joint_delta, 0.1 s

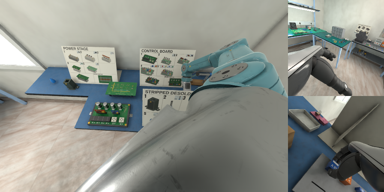R joints 38 77 -87 65 -59 74 17, 174 -554 822, 0 0 -100, -69 72 0, 23, tips 16 28 124, 21 66 125, 4 66 125. L joints 133 36 -134 141 66 -106 -148, 421 297 1185, 76 11 -64, 15 -99 0, 96, tips 15 12 123, 21 -106 124, 4 -106 125. Torso joints 405. Base. Head -44 56. Camera 90 -49 1449, 40 -38 -83, -69 -72 0

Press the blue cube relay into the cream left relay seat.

R504512502517497503507484t503529489i499483493m500490496 B500500500
